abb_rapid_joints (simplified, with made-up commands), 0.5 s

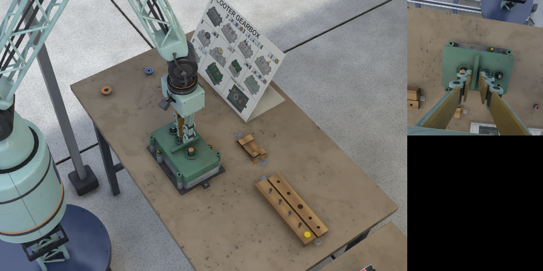R joints 24 30 131 1 19 -25, 541 -226 157, 1 0 -100, 0 100 0, 22. Torso joints 154. Camera 6 -1146 1547, 33 50 -80, 84 -55 0
MoveAbsJ [24.0,29.6,131.3,0.8,18.8,-25.0], v10, fine, tool0;
g_MoveTo 21.5;
Set_torso [154.3];

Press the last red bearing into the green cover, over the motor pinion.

MoveAbsJ [17.0,28.2,130.0,-0.4,21.8,-34.5], v150, fine, tool0;
g_MoveTo 45.5;
